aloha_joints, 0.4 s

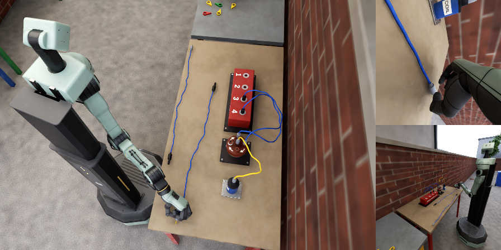R joints 114 7 107 -6 -59 -47, -199 -534 885, -64 -15 -75, 18 -98 5, 15, tips 22 32 129, 23 81 130, 8 52 89, -14 48 79. Torso joints 646. Base. Camera -394 -768 2345, 42 24 -88, 41 -91 -6
[1.986, 0.124, 1.860, -0.098, -1.023, -0.822, 0.13, 0.022, 0.032, 0.129, 0.023, 0.081, 0.130, 0.008, 0.052, 0.089, -0.014, 0.048, 0.079, 0.646, 0.000, 0.000, 0.000]

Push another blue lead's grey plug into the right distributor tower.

[1.993, 0.107, 1.813, -0.083, -0.951, -0.843, 0.13, 0.022, 0.032, 0.129, 0.023, 0.081, 0.130, 0.008, 0.052, 0.089, -0.014, 0.049, 0.079, 0.646, 0.000, 0.000, 0.000]
